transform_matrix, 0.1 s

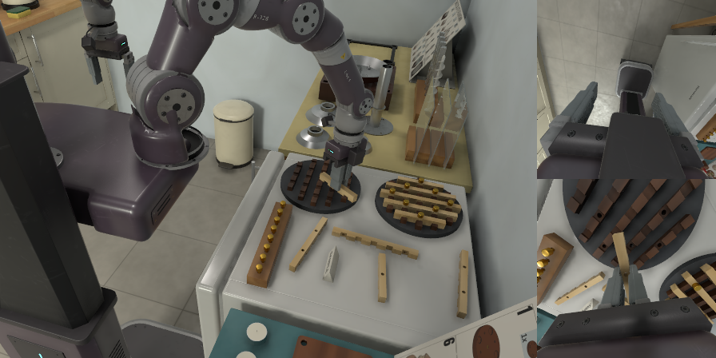R 337 -482 77, -7 0 -100, 79 -61 -5, 13. L 387 147 231, 0 0 -100, 0 -100 0, 94. Base. Camera -475 -504 704, 76 19 -62, 27 -96 3
right matrix: 0.613 0.787 -0.065 0.337 0.789 -0.614 0.005 -0.482 -0.036 -0.054 -0.998 0.077; gripper: 0.013
left matrix: 1.000 0.000 -0.001 0.387 0.000 -1.000 0.001 0.147 -0.001 -0.001 -1.000 0.231; gripper: 0.094
base: 0.000 0.000 0.000

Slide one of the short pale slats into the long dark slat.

right matrix: 0.474 0.878 -0.073 0.336 0.880 -0.475 0.010 -0.468 -0.026 -0.069 -0.997 0.076; gripper: 0.000
left matrix: 1.000 0.000 0.000 0.387 0.000 -1.000 -0.001 0.147 0.000 0.001 -1.000 0.231
